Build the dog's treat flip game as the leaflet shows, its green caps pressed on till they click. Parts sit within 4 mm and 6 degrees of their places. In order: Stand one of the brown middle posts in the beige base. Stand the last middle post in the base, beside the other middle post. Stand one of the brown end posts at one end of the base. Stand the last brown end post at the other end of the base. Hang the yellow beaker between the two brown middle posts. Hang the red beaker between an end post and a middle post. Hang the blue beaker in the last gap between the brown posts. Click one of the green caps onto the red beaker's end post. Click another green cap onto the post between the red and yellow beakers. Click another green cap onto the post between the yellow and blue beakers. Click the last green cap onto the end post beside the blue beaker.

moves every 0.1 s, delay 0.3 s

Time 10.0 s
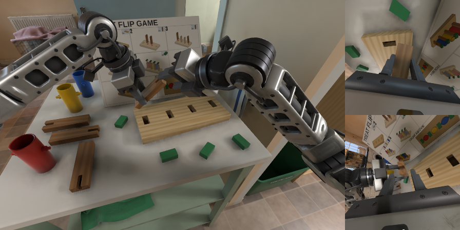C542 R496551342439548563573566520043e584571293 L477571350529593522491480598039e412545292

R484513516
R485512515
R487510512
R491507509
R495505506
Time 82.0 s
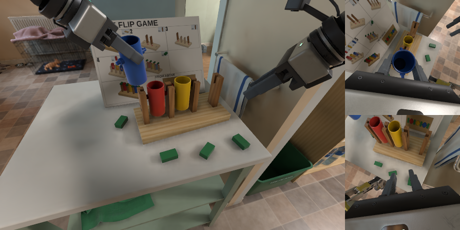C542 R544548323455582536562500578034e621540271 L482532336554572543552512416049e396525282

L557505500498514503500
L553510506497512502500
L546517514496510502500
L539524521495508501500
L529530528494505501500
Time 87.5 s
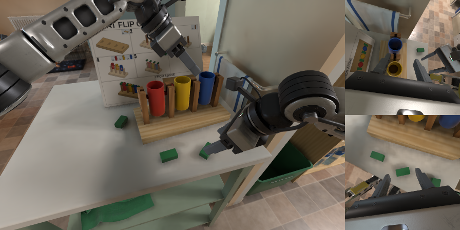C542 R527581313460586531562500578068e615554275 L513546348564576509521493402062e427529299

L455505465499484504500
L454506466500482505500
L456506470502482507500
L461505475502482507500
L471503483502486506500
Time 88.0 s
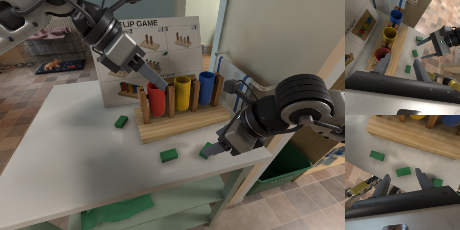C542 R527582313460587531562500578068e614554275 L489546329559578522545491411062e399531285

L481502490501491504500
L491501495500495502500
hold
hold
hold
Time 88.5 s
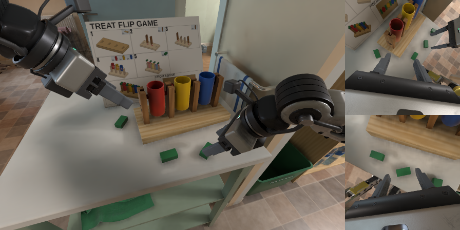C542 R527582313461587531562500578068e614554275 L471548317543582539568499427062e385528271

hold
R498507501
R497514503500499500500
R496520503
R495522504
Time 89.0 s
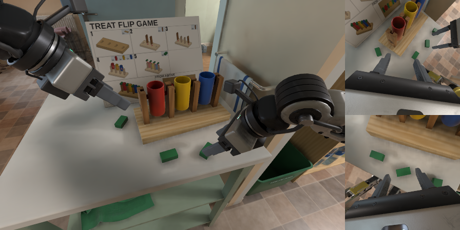C542 R526582313461587531562500578068e614554276 L471548316541582540570500428062e385528271

R496518503501500499500
R498511502
R499506501
hold
hold
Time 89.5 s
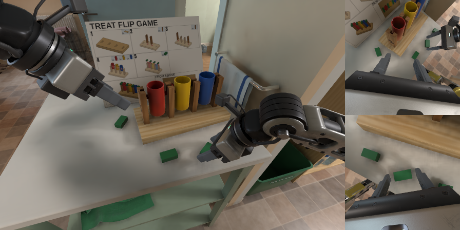C542 R524591315461587531561499579068e613559275 L471548316541582540570500428062e385528271

R500499500500500500467
hold
hold
hold
hold
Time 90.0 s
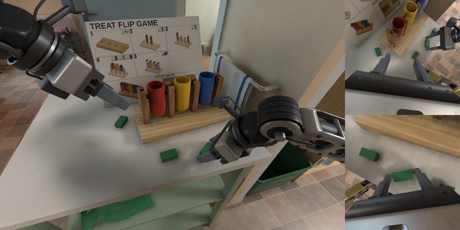C542 R524592315461587531561499579051e612560275 L471548316541582540570500428062e385528271

hold
R500497500
R500492500
R498484501500497501500
R495475502500493501500
R489465505500487500500
R483458507500480500500e485485527
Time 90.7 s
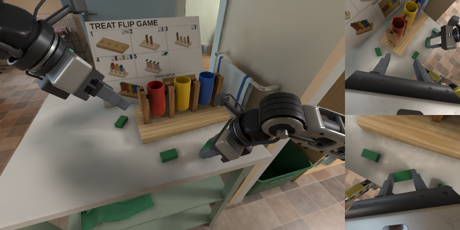C542 R524590315461587531561499579046e612559275 L471548316541582540570500428062e385528271

R476454510501475501500
R471453512501472501500
R466456515501472501500
R463460518502473501500
R460466520502475500500
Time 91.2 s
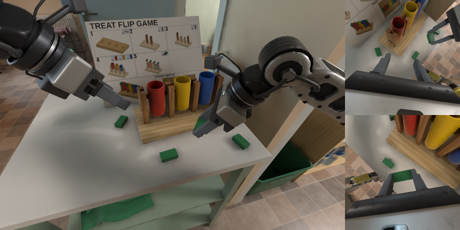C542 R515569319452586517531499595046e606553287 L471548316541582540570500428062e385528271

R458472522501477500500
R456479524501480500500
R457487526500483499500
R462497526500487499500
R468505524499491499500
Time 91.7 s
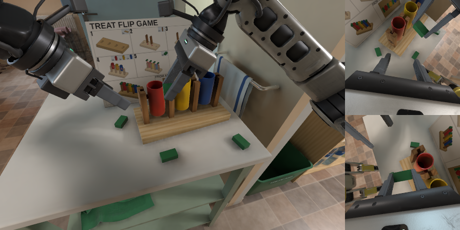C542 R494550329449586493484498599046e580543305 L471548316541582540570500428062e385528271

R479512517499495499500
R489515510
R496513505
R500509502
hold
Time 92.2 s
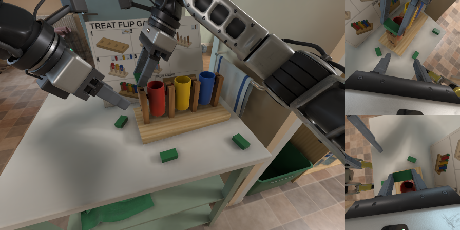C542 R477551340453587482464501593046e555534311 L471548316541582540570500428062e385528271

R501502501500500500500
hold
hold
hold
R500502500501500499500
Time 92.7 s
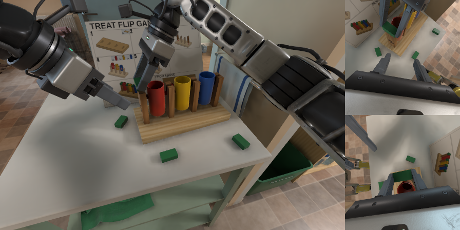C542 R477554341453586482465500594046e555536310 L471548316541582540570500428062e385528271

R500503499501499499500
R500505499
R500507500
R500507501
R500507500
R501507500
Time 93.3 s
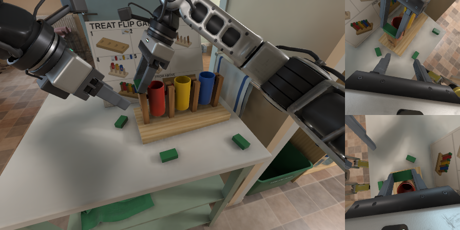C542 R477555341454587483464500593046e555536310 L471548316541582540570500428062e385528271

R501508500
R500509500
R500511500500500499500
R500514500
R501516500
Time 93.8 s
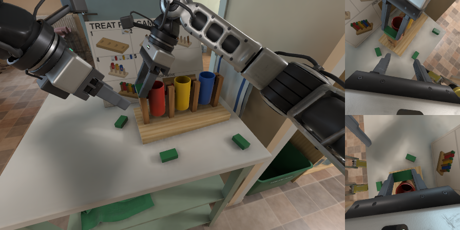C542 R477559341453587483464499593046e556539310 L471548316541582540570500428062e385528271

hold
R500516500
hold
hold
R500508500
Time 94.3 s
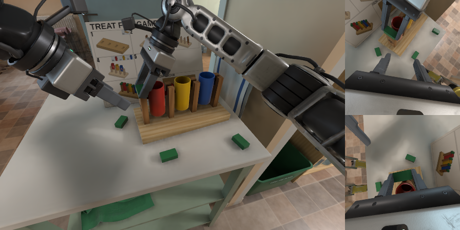C542 R477559341452586483464498593046e556540311 L471548316541582540570500428062e385528271

R500502500499500497512
R500500500
hold
L500499500
hold
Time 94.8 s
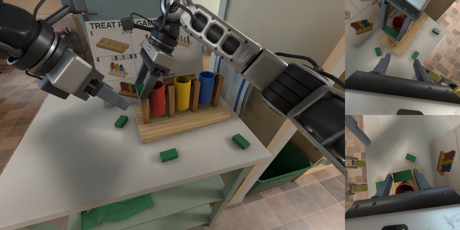C542 R477559341454587483464499593058e556539310 L471548316541582540570500428062e385528271

R501497500 L499502503500503500500
R503493500 L499505505499506499500
R505487501500501500500 L496510510498510498500
R509481501501503500500 L494515516498515498503
R518477499502508500500 L491520521499520498500
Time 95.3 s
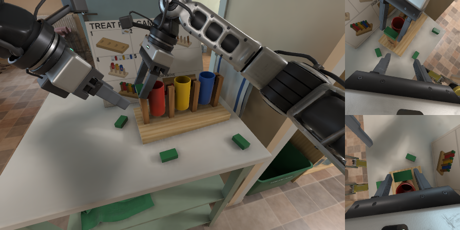C542 R477558341455587483464500593058e555538310 L470548317543582538567500426062e385528271

R527477496503514501500 L488524524499523498505
R537479491503521502500 L485527525500525499500
R544482487503525502500 L483530526501526500500
R549488484503525502500e553507484 L482533526502528500500
R550492483502524503500e550509480 L481535526503529501500
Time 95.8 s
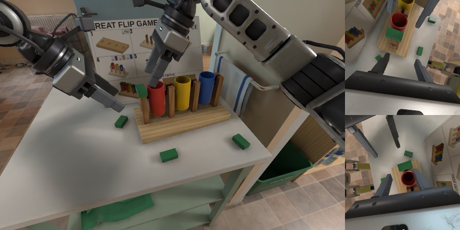C542 R487547340452587494479496598058e564535310 L466558327556581519539495408067e385536270

R551497483500523503500e550508475 L482535525503528502500
R552500482499523504500 L484532521503525502500
R553504482499522504500 L489524515503518501500
R553507484498521504500 L493515509502511501500
R551509487497519504500 L496507504501506501500
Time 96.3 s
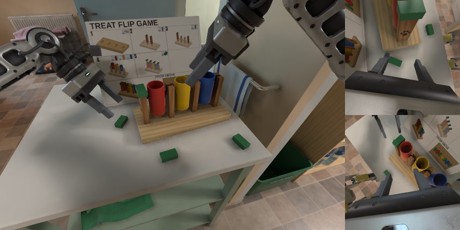C542 R513542331450584520525492596058e592538300 L456576341558581492489498401067e394543279

R547510489496517503500
R535509493497513502500
R521506496498508501500
R510504499
R503501500500501500500
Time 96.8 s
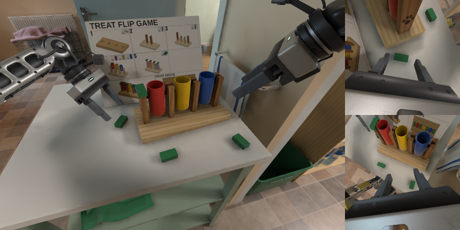C542 R540546324454582534558499581058e617540277 L453581344556582485474500404067e400545285

hold
R500500500
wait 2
L502507500
L505514500
L507520499
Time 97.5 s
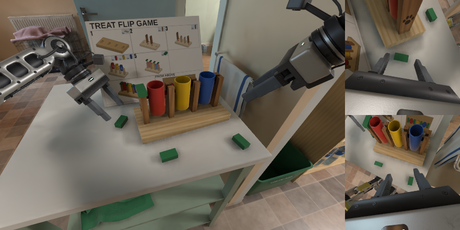C542 R544547323455582536562500578058e621539270 L454581344556582485474500403067e400545285

L507522498
L506518498501499500500
L504512499
hold
hold
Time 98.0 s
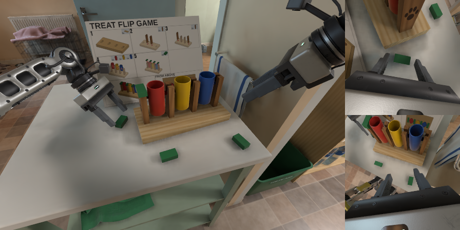C542 R544547323455582536562500578058e621539270 L456589344556582485474500403067e401548284

hold
L500500500500500500467
hold
hold
hold
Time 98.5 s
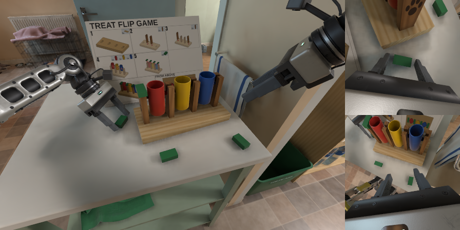C542 R544547323455582536562500578058e621539270 L457592343556582486475501403067e401550284

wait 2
L500497500
L501492500
L501483499501500500500
L501475497503499500500
L503464495507496498500
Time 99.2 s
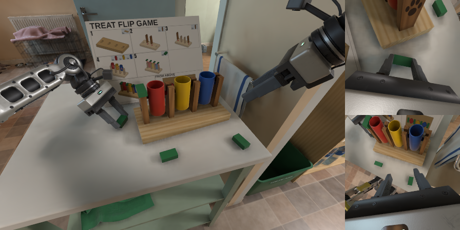C542 R544547323455582536562500578058e621539270 L457591343556582486475501403046e401550284

R500500500 L506454493510493497500
L509447492511491497500
L512445493511489496500
L518447495509486495500
L525451498505485496500e499480502
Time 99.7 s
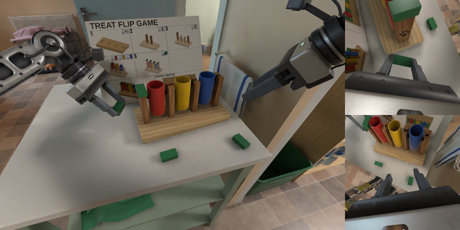C542 R544547323455582536562500578058e621539270 L459573341558581500482512402046e395545280

L534460502500484497500e510480512
Re501495498 L541471507495484497500e521481521
L546485512491484498500
L548497515489485499500
L547506516488487500500
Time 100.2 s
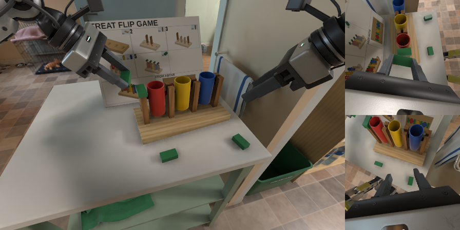C542 R544548323455582536562500578058e621540270 L472548340559577523510522403046e392536279

L540512514489489500500
L528516510493493500500
L516516506496496500500
L507513503
L502508501
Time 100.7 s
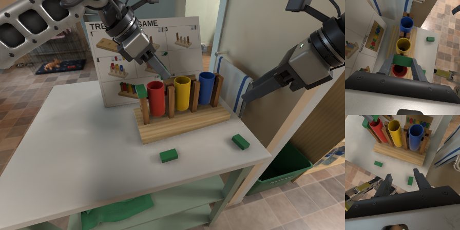C542 R544548323455582536562500578058e621539270 L496549347554581521533502406046e412529293

L500504500
hold
hold
hold
L499502500500500501500
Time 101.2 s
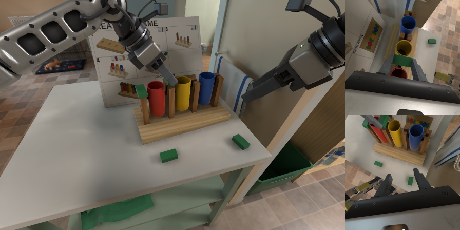C542 R544548323455582536562500578058e621539270 L499554349554582520535500406046e416531295

L498503500
L499504500499499501500
L499505500
L500506500
L500507500
L500507500
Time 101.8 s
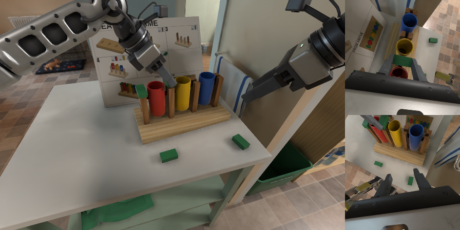C542 R544548323455582536562500578058e621539270 L498555349553583520536500407046e416531295

L500507500
L500507500
L500508500
L499510500
L499513500
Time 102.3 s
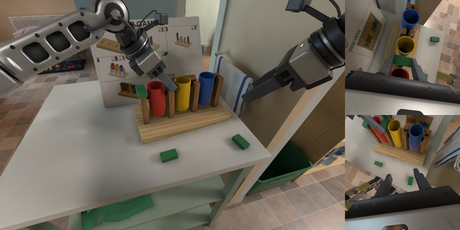C542 R544548323455582536562500578058e621539270 L498559349553583520536500407046e415533295

L499516500
L498518500
L498518500
L499518500
hold
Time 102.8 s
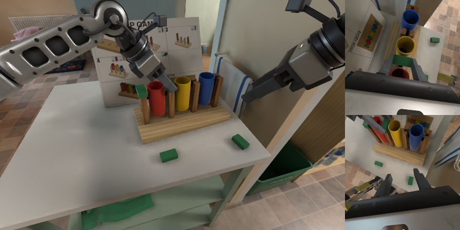C542 R544548323455582536562500578058e621539270 L498559349554581522536501407046e414535295

hold
L500509501
L500503501498500503513
L500501500
L500500500
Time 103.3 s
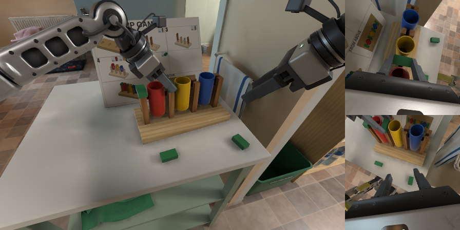C542 R544548323455582536562500578058e621539270 L498559349555581522536501407046e414535295

hold
R499500500 L500499500
R494500498498502502500 L499497500
R488501494496505504504 L497493499
R476504490494510506500 L494487498
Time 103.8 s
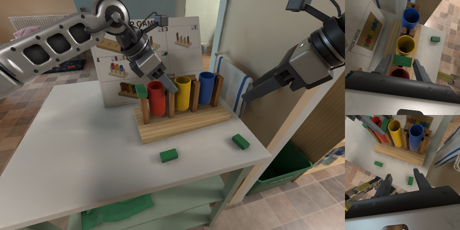C542 R544548323455582536562500578058e621539270 L498559349553583520536500407059e415534295

R465508487492513507503 L490482497500498500500
R456515487492514506500 L481479497499494501500
R452521487493514504500 L471480497499490501500
R451526488494514501500 L461483497499484501500
R453530489496513498504 L452489497500480501500
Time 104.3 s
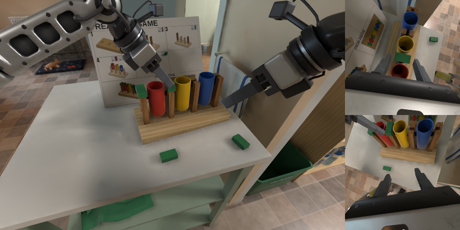C542 R532550319453581535573513567064e618540276 L495553348552583522538500408059e413531294

R458535490499512495500 L447495497500477500500
R463538489500512493500 L445500497500476500500
R470539489502511491500 L448503498501476499500
R477536490503510490500e454507519 L454504498502478499500
R486527493503507492500e469497513 L467503499501484499500
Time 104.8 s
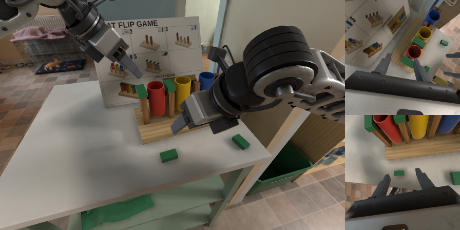C542 R507567312465585539587515546068e595547297 L471547346541583537567500426059e399527285

R493518496502504495500e482490508 L480501499500490499500
R498509498501502498500e492489504 L492500500500495500500
Re499490502 L498501500
R500500500500500500500
L500500500500500500500
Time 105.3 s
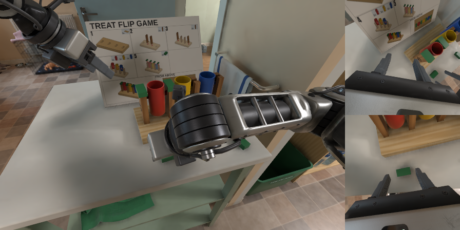C542 R498581309483587547594500534068e575548306 L452547345529582549587500450059e387528273

hold
hold
R500507501
R499515503
R498520505
R498522506
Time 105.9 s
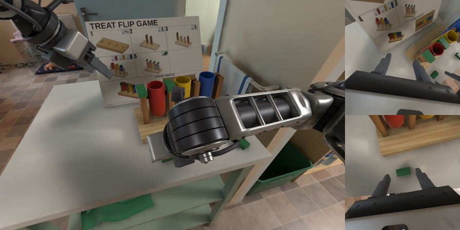C542 R498581308483587547594500534068e574546307 L452548345528582550587500450059e387528273

R499518505
R499512503
hold
hold
hold
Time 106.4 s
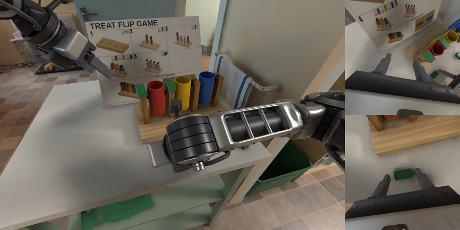C542 R497591311483587547594500534068e575551305 L452547345528582550587500450059e387528273

R500500500500499500466
hold
hold
hold
hold
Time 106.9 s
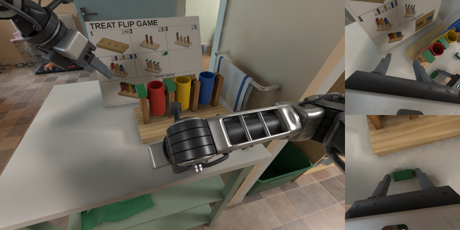C542 R497592311483587547594500535054e576552305 L452547345528582550587500450059e387528273

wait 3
R500497501
R500492501
R503486504501498499500
R507481508502494499500
R514476517503487498500
R521473524504481497500
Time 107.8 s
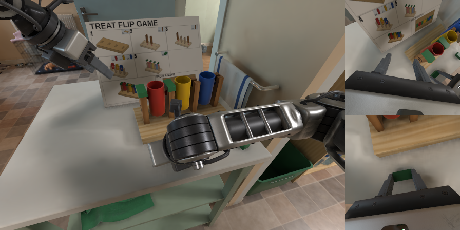C542 R497590312482587547594500535046e576551305 L452548345528582550587500450059e387528273

R524469527505476496500
R524466528505474496500
R522463527505472495500
R519461525505472494500
R515458523505471494500
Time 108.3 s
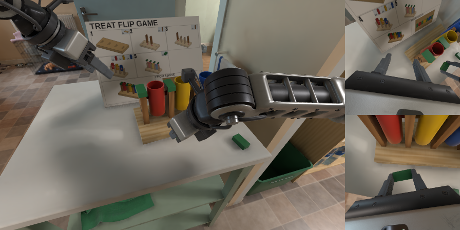C542 R507576322472585546578492562046e591541301 L452548345528582550587500450059e387528273

R512457522504470495500
R509458520502470495500
R506461519500471495500
R503468519498472496500
R500477521496472497500
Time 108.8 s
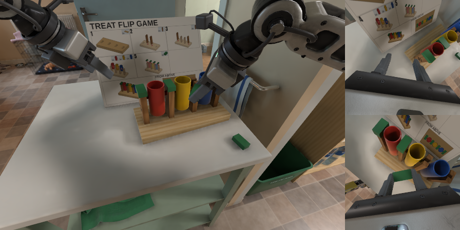C542 R516554335459585533534481592046e603531294 L452548345528582550587500450059e387528273

R499490524493473499500
R498504527490475500500
R499516527490481501500
R500524523491486501500
R501525515494492500500
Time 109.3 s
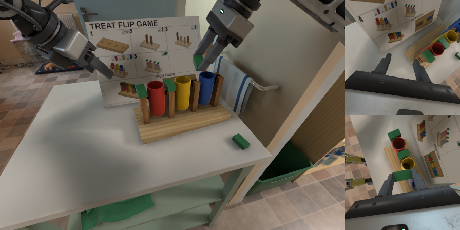C542 R516541347453588502483489598046e592525301 L452547345528582550587500450059e387528273

R500521508497496500500
R500514504
R501509502
R501504501
hold
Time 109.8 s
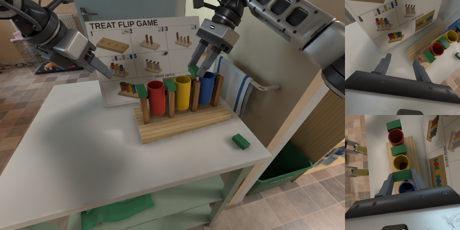C542 R516552355453586482465500593046e578528307 L452547345528582550587500450059e387528273

hold
R501501500
R501503500500500499500
R501505500
R501505500
R501506500
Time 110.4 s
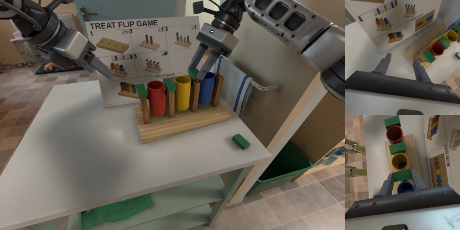C542 R516554356453587482465500594046e578529307 L452548345528582550587500450059e387528273

R500506500
R500507500
R500507500
R500507500
R500508500
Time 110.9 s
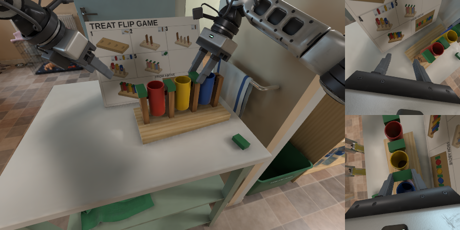C542 R517557356454587482465500594046e578530307 L452548345528582550587500450059e387528273

R501509500
R501512500
R501515500
R501516501
hold
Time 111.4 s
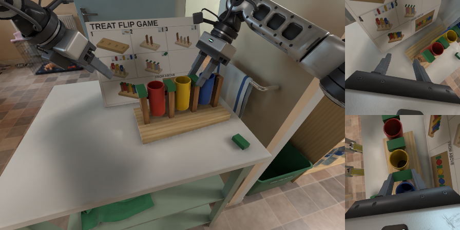C542 R517559356453586483465499594046e579532307 L452547345528582550587500450059e387528273

R501516501
hold
L500501502
R501515500
R501508500
R501502500499500498512
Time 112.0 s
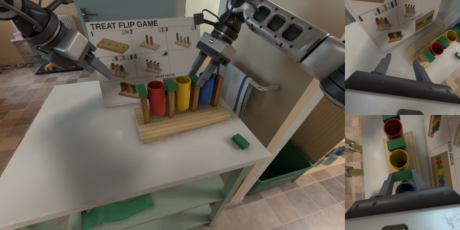C542 R517559356452586483465499594046e580532307 L452548345528582550587500450059e387528273

R500501500
R500500500
hold
L501500499
R501497501 L504499497500504499500
R503493501 L510498494501509497500
